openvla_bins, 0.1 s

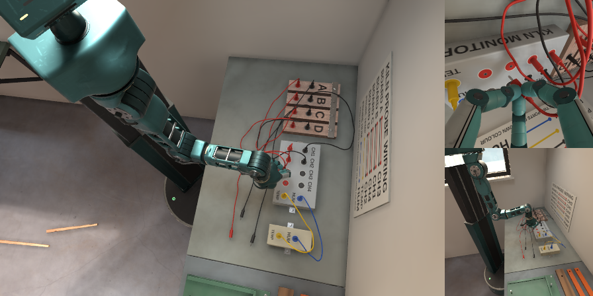R 223 86 1145, 61 -8 78, 42 -81 -41, 3, tips 0 -5 150, 10 6 151, -10 6 151. Base. Camera 1247, -14 -33 -93

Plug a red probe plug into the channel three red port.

130 128 132 139 132 129 40 128 128 128 128 128 128 128 128 128 128 128 128
